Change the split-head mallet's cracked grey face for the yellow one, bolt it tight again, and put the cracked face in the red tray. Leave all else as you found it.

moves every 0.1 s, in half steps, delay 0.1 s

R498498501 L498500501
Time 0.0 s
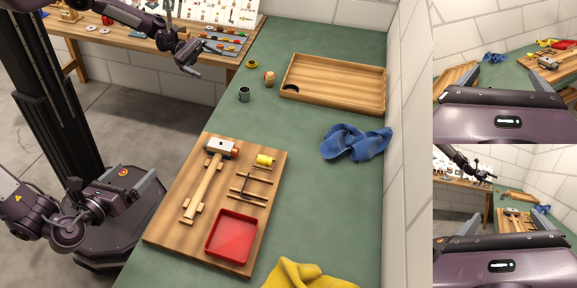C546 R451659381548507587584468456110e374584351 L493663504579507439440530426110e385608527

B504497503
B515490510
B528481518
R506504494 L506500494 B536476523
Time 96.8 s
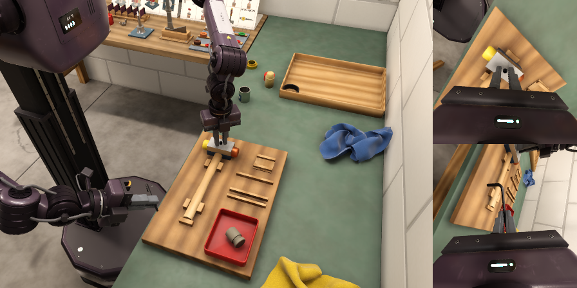C546 R463673366578549539544413522004e345632377 L502689432500600500592500539015e491596501

L497500504500382500500
L498498501500382500500
L499500503500382500500e491522500
L499500503500390500485
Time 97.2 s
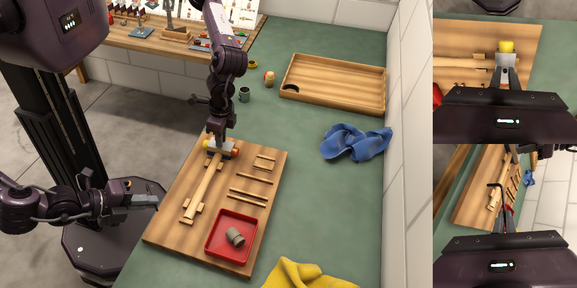C546 R463673366578549539544413522004e345632377 L502689432500600500526500597015e490599502

L499498503500432500500
L498498501500478500500
L498498501
L498498501499508498500
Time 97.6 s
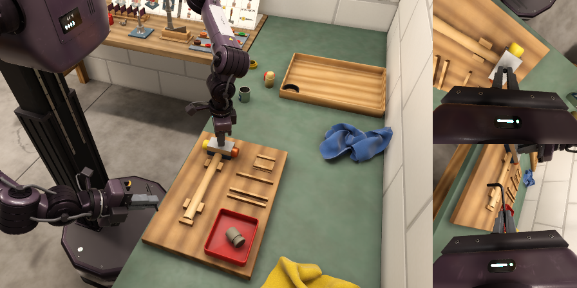C546 R463673366578549539544413522004e345632377 L502690433500600500485500599008e489601502

L498498501499550498500
L498498501500594500500
L498498501500614500500e512472493
L498498501500618500500
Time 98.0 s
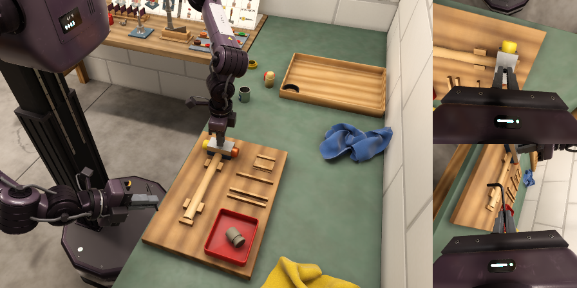C546 R463673366578549539544413522004e345632377 L502690433501600500532500595008e490600502

L498498501500618500500
L498498501500616500500
L498498501500616500500e510472488
L498498501500618500500
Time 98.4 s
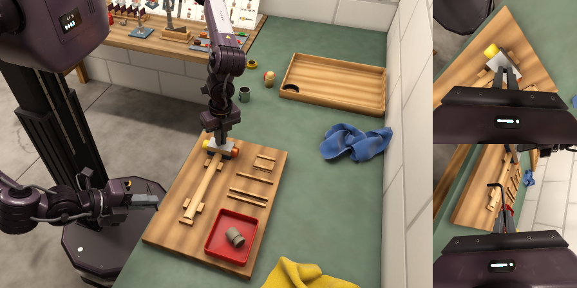C546 R463673366578549539544413522004e345632377 L502690433500600500594500534008e492594501

L498498501500618500500
L498498501500616500500e509470486
L498498501500616500500
L498498501500618500500
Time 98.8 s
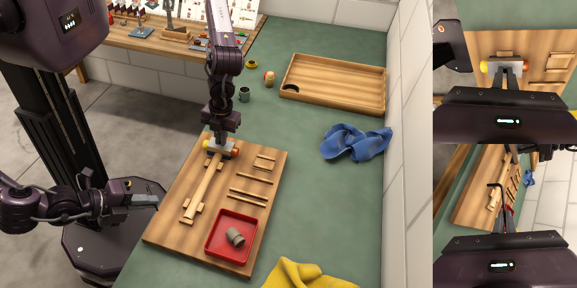C546 R463673366578549539544413522004e346632377 L502690433500600500585500447008e494587498

L498498501500618500500e506468481
L498498501500616500500
L498498501500616500500
L498498501500618500500e502466478
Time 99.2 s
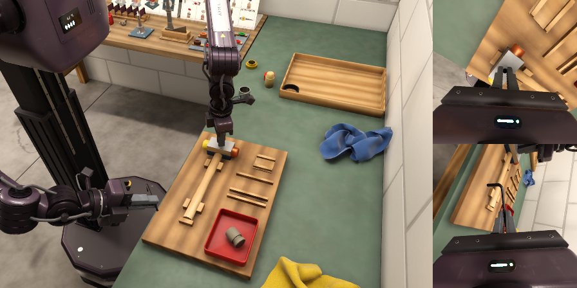C546 R463673366578549539544413522004e346632377 L502690433499600500512500401008e495581495

L498498501500618500500
L498498501500616500500
L498498501500616500500
L498498501498618501500e499476480
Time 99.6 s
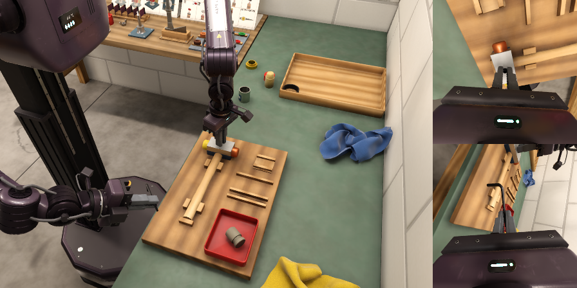C546 R463673366578549539544413522004e346632377 L502690433500600501430500429008e496573490

L498498501498618501500e500490491
Re503504496 L498498501500616500500e500502500
Re504502495 L498498501500616500500e499500498
L498498501498618501500e500496496
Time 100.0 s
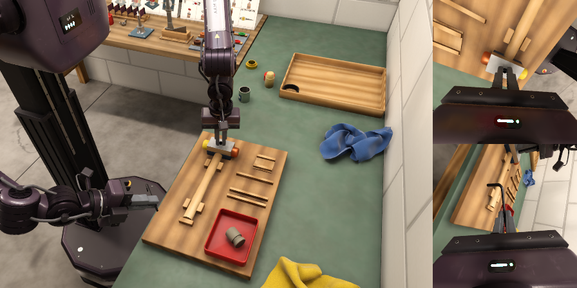C546 R463673366578549539544413522004e345632377 L502690433500600501401500511008e495570488

L498498501498618501500e501498497
L498498501500616500500e500494491
L498498501500616500500
L498498501500610500510
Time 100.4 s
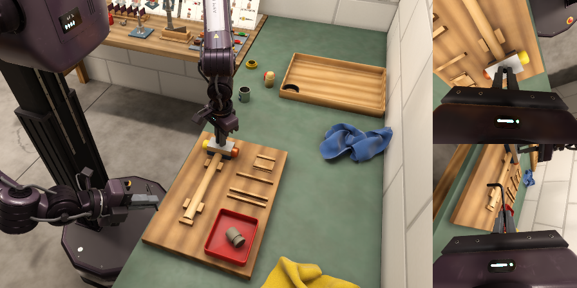C546 R463673366578549539544413522004e345632377 L502690433500600500446500584008e495569487

L498498501500570500507
L498498501500526500500
hold
L499500503500500500500
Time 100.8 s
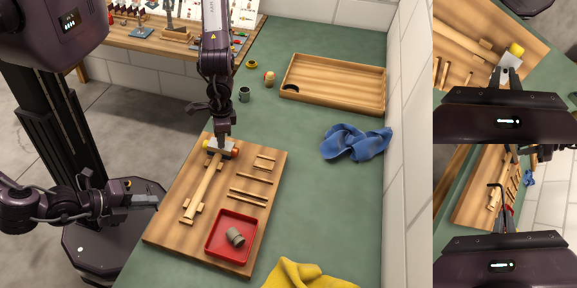C546 R463673366578549539544413522004e345632377 L502690432500600500487500599018e495565483

hold
hold
L499498503
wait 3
L499498503500450500500
L499498503500400500500
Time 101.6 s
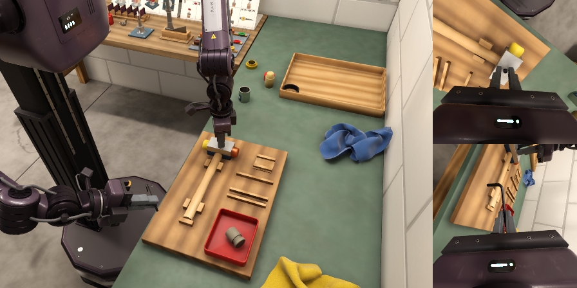C546 R463673366578549539544413522004e345632377 L502690432500600500487500599015e495565483

L500500504500384500500
L499500503499382498500
L497500504499382498500
L496498502500382500500
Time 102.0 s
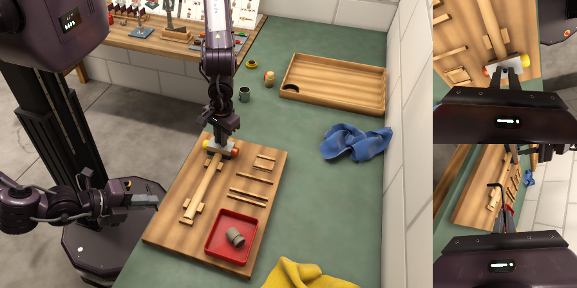C546 R463673366578549539544413522004e345632377 L502690432500600500418500557015e496572489

L498498501500384500500
L499500503500384500500
L499500503500382500500e497530511
L499498503500382500500
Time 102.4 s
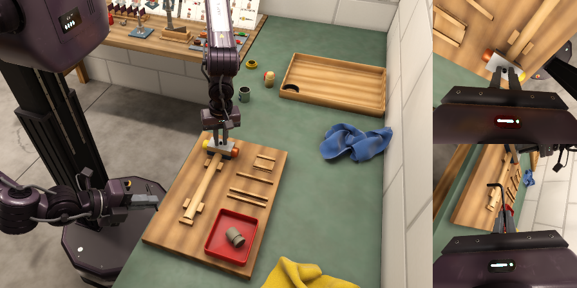C546 R463673366578549539544413522004e345632377 L502690432500600500404500472015e495580494

L498498501499384498500
L498500501500382500500
L498498501500382500500
L499498503500384500500
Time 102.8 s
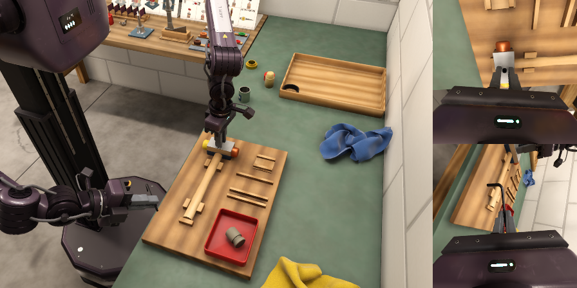C546 R463673366578549539544413522004e345632377 L502690432499600500463500407015e494587498

L499500503500382500500
L499500503500382500500e493524504
L498498501500382500500
L498498501500384500500
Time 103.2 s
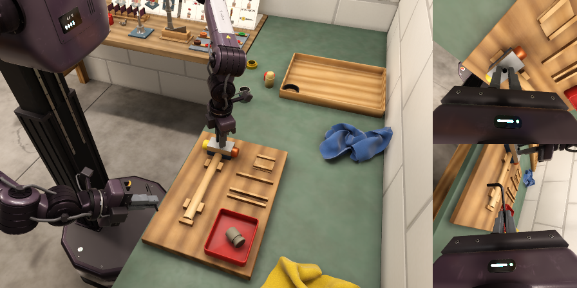C546 R463673366578549539544413522004e345632377 L502690433499600500550500413015e492593501

L496500502500384500500e496512500
L499500503500382500500e499502498
L498498501500382500500e502498495
L498498501500382500500e500500496
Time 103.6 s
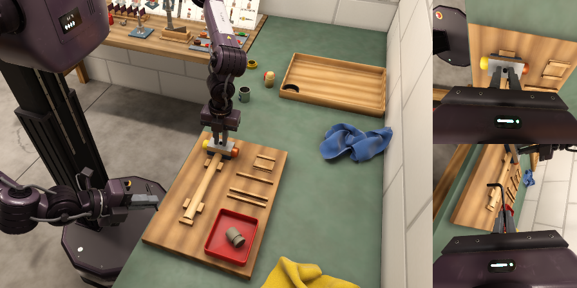C546 R463673366578549539544413522004e345632377 L502690432500600499599500484015e491596502

L498498501500382500500e500500496
L499498503500382500500e502496495
L499498503500382500500e501500497
L498498501500384500500
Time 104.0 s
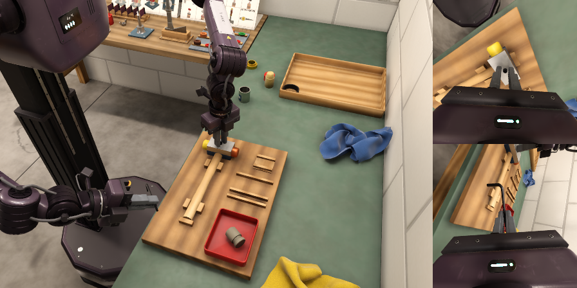C546 R463673366578549539544413522004e345632377 L502690432500600500573500568015e491596501

L499500503500382500500
L499500503500390500485
L499498503500432500500e496508500
hold
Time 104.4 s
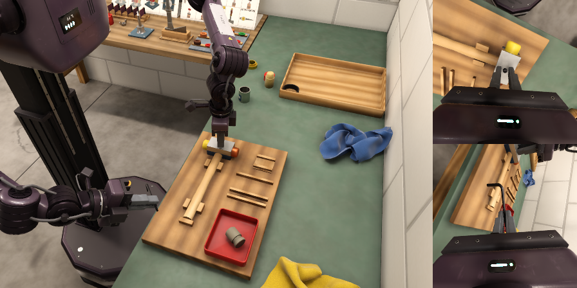C546 R463673366578549539544413522004e345632377 L502690432500600500495500600015e489601502

L498498501
hold
hold
L498500501500508500500
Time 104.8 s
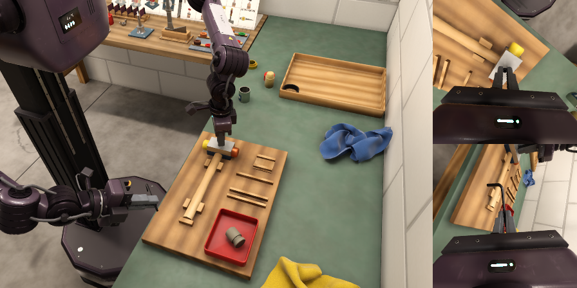C546 R463673366578549539544413522004e345632377 L502689433500600500485500599008e489600502

L498500501500550500500
L498500501500594500500
L498500501500612500500
L498500501500616500500e511472494
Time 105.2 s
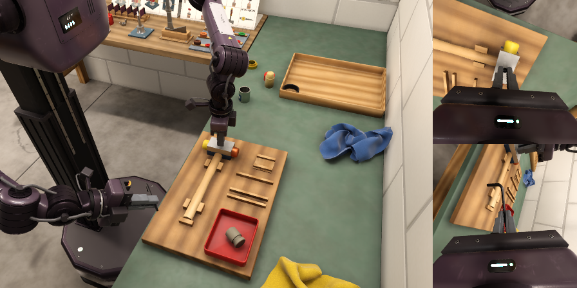C546 R463673366578549539544413522004e346632377 L502689433500600500522500598008e490598501

L498500501498618501500
L498500501500618500500
L498500501500618500500
L498500501500618500500e510470488
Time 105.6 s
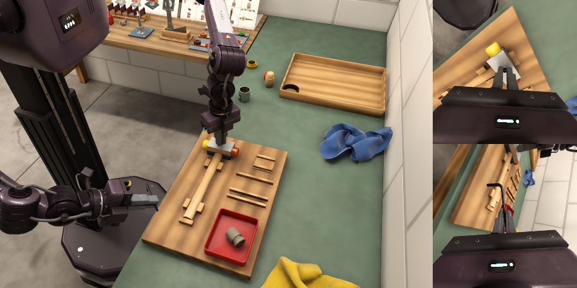C546 R463673366578549539544413522004e346632377 L502689432500600500590500544008e492593500

L498500501500616500500
L498500501500616500500
L498500501500618500500e507470483
L498500501500618500500
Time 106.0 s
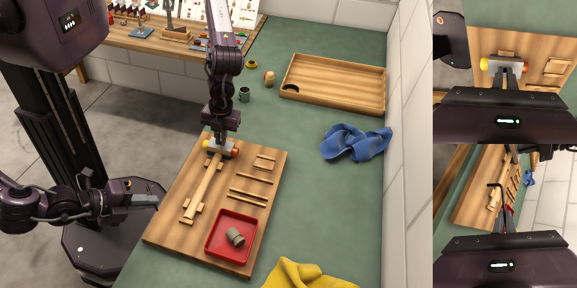C546 R463673366578549539544413522004e346632377 L502689432500600500590500457008e494586498

L498500501500616500500
L498500501500616500500e504468478
L498500501498616501500
L498500501498618501500
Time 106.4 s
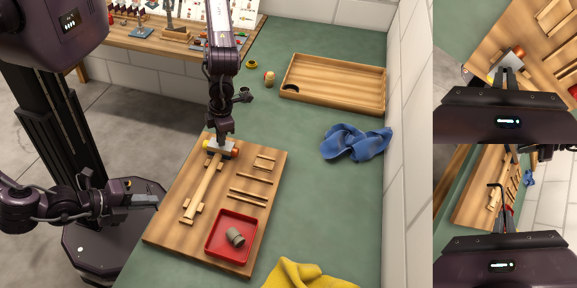C546 R463673366578549539544413522004e345632377 L502689433500600500523501403008e495579494

L498500501500618500500e500464470
L498500501500616500500
Re504502498 L498500501500616500500e499480480
Re504502500 L498500501500618500500e499496494
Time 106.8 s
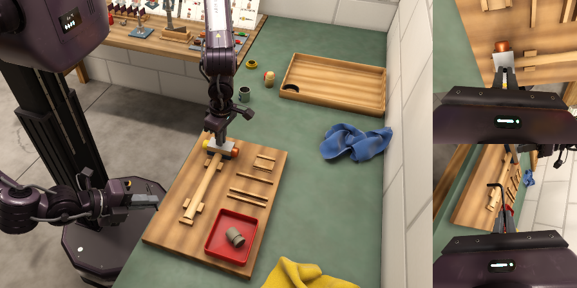C546 R463673366578549539544413522004e346632377 L502689433499600501438500421008e496571488

L498500501498618501500e500498496
L498500501498616501500e500498496
L498500501500616500500e500502496
Re503502496 L498500501500618500500e501508502
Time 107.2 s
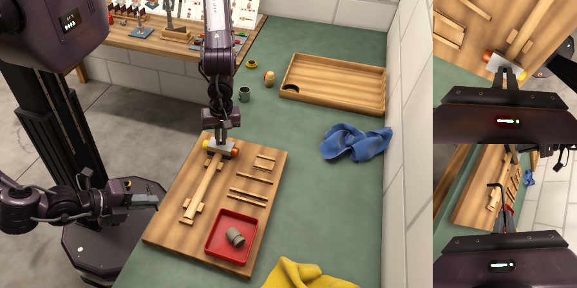C546 R463673366578549539544413522004e346632377 L502690433500600501400500499008e495570487

L498500501498618501500e500502500
L498500501498616501500e499494494
L498500501500616500500
L498500501500610500510
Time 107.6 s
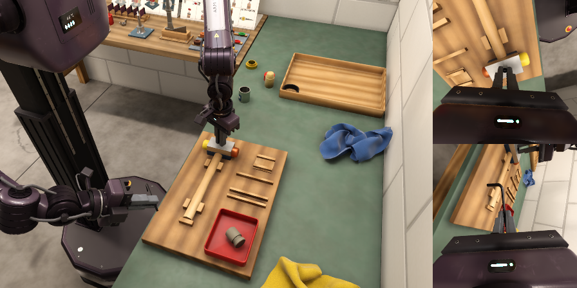C546 R463673366578549539544413522004e346632377 L502690433500600500437500578008e495569487

L498500501500576500507
L498500501500538500500
L498500501500514500500
L498500501500504500500
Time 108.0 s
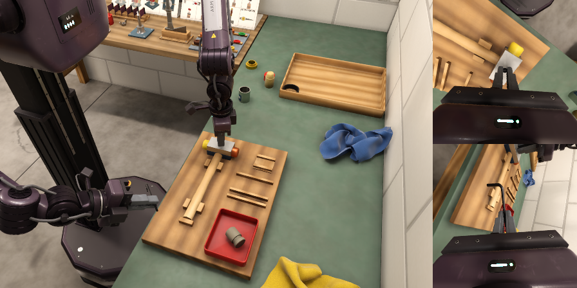C546 R463673366578549539544413522004e346632377 L502690433500600500490500600008e495565483

hold
hold
hold
hold
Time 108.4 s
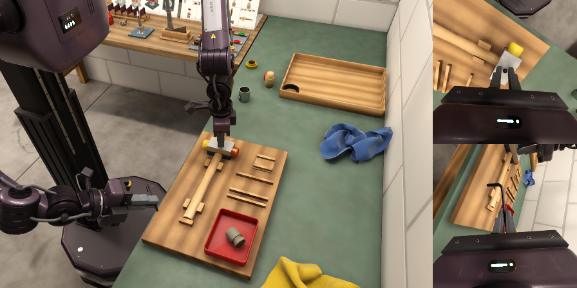C546 R463673366578549539544413522004e346632377 L502690432500600500492500600015e494565483

hold
hold
hold
L500500504
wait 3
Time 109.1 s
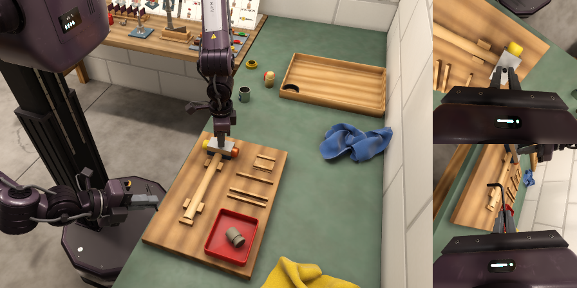C546 R463673366578549539544413522004e346632377 L502690433500600500492500600015e495565483

L499490503
L497482504498498501500
L497474506493488504500
R500498504 L495470512487476509500
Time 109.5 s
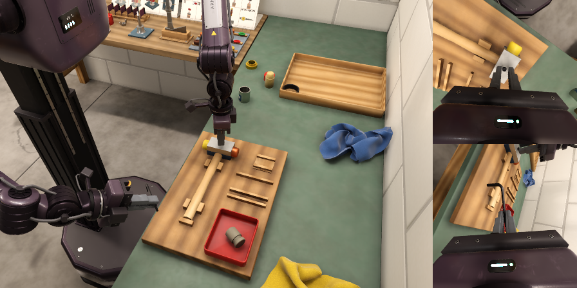C546 R463673366578549539544413522004e346632377 L502687433500600499490501599015e495563484

R508498516500502500500 L493480520479464516500
R520498528 L494492526475456520500
R540498549500504500500 L494498526471450522500
R556498567498508501500 L494500526471450522500
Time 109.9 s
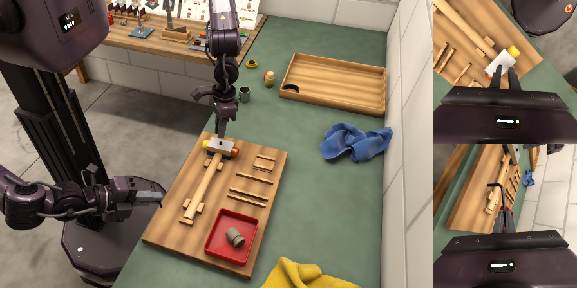C546 R466673370578549538545413521004e346633379 L501684437490598481461513591015e496563501

R564500577498508501500 L495500525471450522500
R566500580499508498500 L495498525471450522500
R566500580499508498500 L494496523471450522500
R568498580500510500500 L496496522471450522500
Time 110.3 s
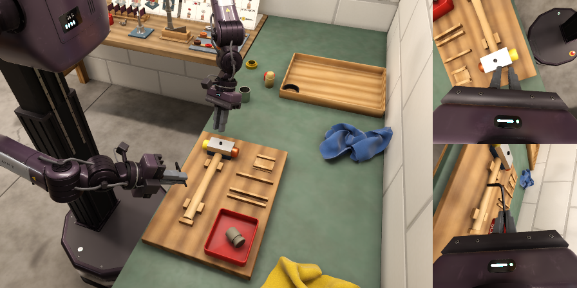C546 R481674387580549533546413519004e353637388 L500684442486588456427521565015e492570524

R568498580500510500500 L497498524471450522500e451540583
R566500580500508500500 L497496524471450522500e446544577
R565500579500508500500 L500496525471450522500
R563500575500508500500 L502496524472450520500
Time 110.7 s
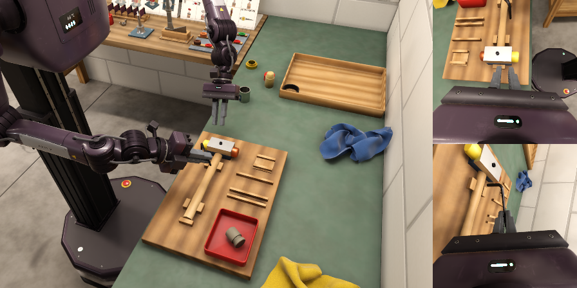C546 R497674405582550528547413516004e362641400 L500683448493574433405516527015e481579543

R555512564500508500500 L502496524474452519500
R539524547 L501496522475456518500
R519524524 L499496514482470514500
R504518507501502497500 L499496507489482508500
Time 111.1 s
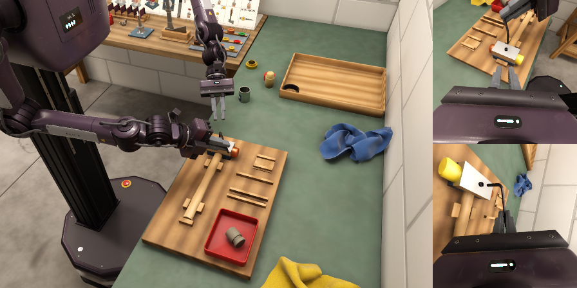C546 R508677418583550524548413514004e372642408 L501683454509560421400503491015e471583553

R497510499 L498498501495490503500
R496504497500500500500
hold
hold
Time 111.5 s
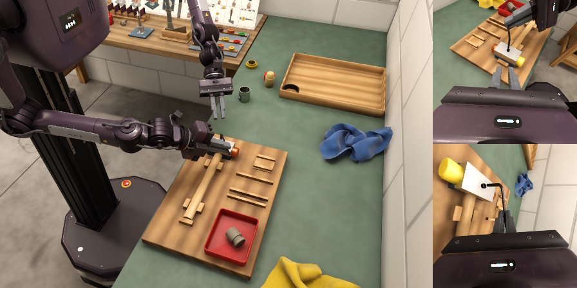C546 R508680418584549524547413513004e372642409 L501682454513558419401500485015e469584554

hold
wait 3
R496498497 L496498497
R495498496 L495498496
hold
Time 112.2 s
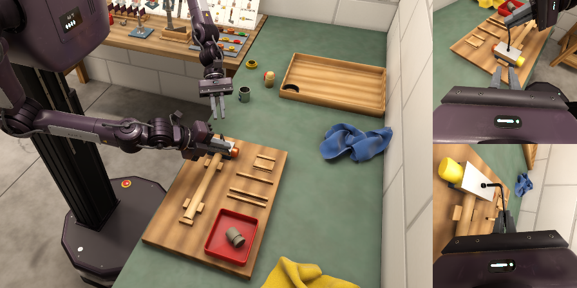C546 R508679418584549524547413513004e372642409 L501683454513558419401500485015e469584554

hold
hold
R499502498
R499504498502500499500
R498506501501498497500
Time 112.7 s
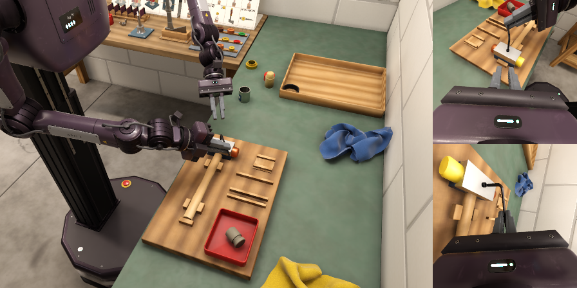C546 R508680418584549524547413513004e372642408 L501683454513558419401500485015e469584554

R501510502501494497500
R506508503502482499500
R513502507502470499500
R516500509500464500500
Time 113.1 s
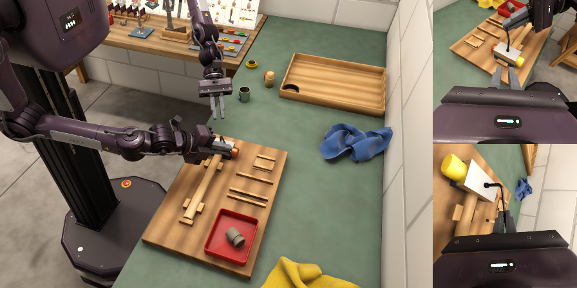C546 R509682418582548532545412517004e375643406 L500682454513558419401500485015e469584554

R515500510500462500500
R513500511500462500500
R514500513499462498500 L497498499
R512500514499462498500
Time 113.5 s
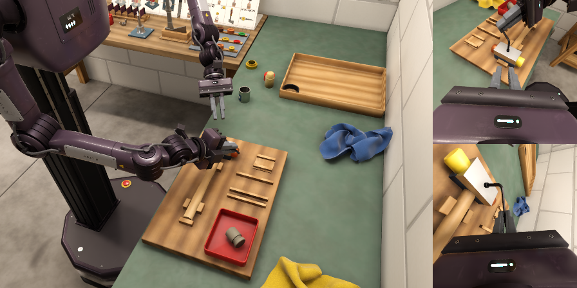C546 R513682421569548554538412529004e388644394 L501683454513558419401500485015e469584554

R510498515500464500500
R508496516500464500500
R508496516499462498500
R507498517500464500500
